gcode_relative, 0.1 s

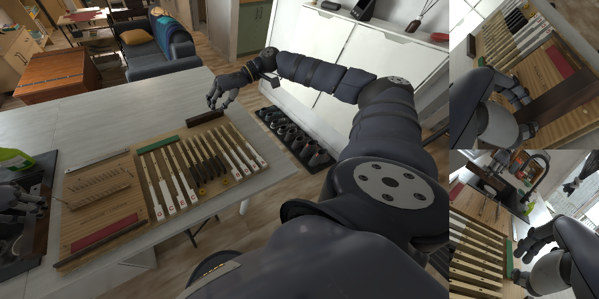R 520 -280 1132, 12 42 -90, 24 87 43, 13, tips 15 33 125, 24 61 125, 7 61 125, -10 41 66, -22 39 60. L 496 303 1057, 0 -4 -100, 8 100 -4, 20, tips 15 -30 124, 24 -65 125, 6 -65 125, -10 -42 56, -22 -42 51. Base. Camera 113 -41 1500, 51 -34 -79, -55 -83 0

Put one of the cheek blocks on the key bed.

T2 G91 G1 X0.4 Y0.0 Z-1.7 A0.0 B0.0 C0.0 S5.0
